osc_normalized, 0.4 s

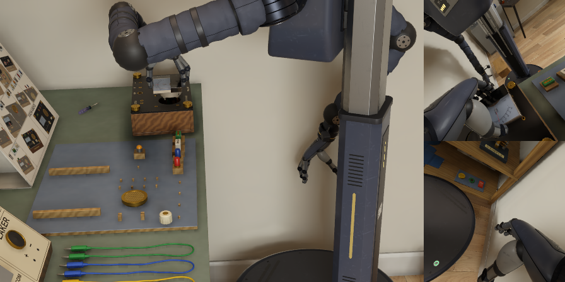R 70 -265 533, -33 -3 -94, 94 7 -33, 96, tips 15 -12 123, 21 106 124, 4 106 125, -13 107 122, -28 104 102. L 421 96 950, 0 0 -100, 88 48 0, 74, tips 15 -4 125, 21 -92 126, 4 -93 125, -12 -93 122, -27 -91 109. Base. Camera -462 1712 1658, 38 -82 -44, -91 -41 -4

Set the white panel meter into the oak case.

[0.000, 0.000, 0.000, 0.000, 0.000, 0.000, -1.00, 0.000, 0.000, 0.000, 0.000, 0.000, 0.000, 0.000, 0.000, 0.000, 0.000, 0.000, 0.000, 0.000, 0.000, 0.000, 0.002, 0.004, -0.035, 0.000, 0.000, 0.000, -0.23, 0.010, -0.001, 0.005, 0.000, 0.000, 0.000, 0.000, 0.000, 0.000, 0.000, 0.000, 0.000, 0.000, 0.000, 0.000, 0.000, 0.000, 0.000]
